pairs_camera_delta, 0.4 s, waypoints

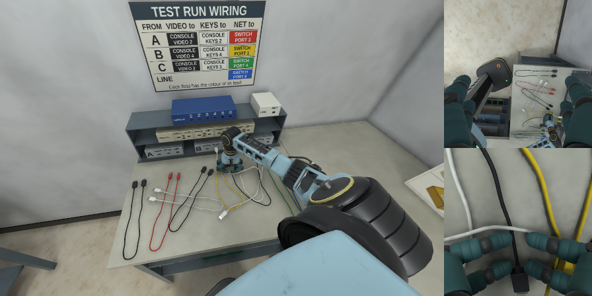R 38 114 811, 0 73 68, -100 3 -3, 13, tips 19 -13 109, 19 16 108, -19 14 109, -19 -14 109. L -494 -19 122, 0 71 71, -22 -69 69, 112, tips 19 66 131, 19 -66 131, -19 -66 131, -19 66 131. Base. Head -38 45. Camera 648, 0 -71 -71

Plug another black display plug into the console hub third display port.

R: position x=+1 y=+2 z=+2 rotation rx=+0.0 ry=+0.2 rz=-0.1 grip=-13 thumb thumb_x=+0 thumb_y=+8 thumb_z=+0 index index_x=+0 index_y=-6 index_z=+1 middle middle_x=+0 middle_y=-6 middle_z=+0 ring ring_x=+0 ring_y=+6 ring_z=+0 | L: position x=+0 y=-1 z=+1 | base forward=+0 left=+0 turn_left=+0.0
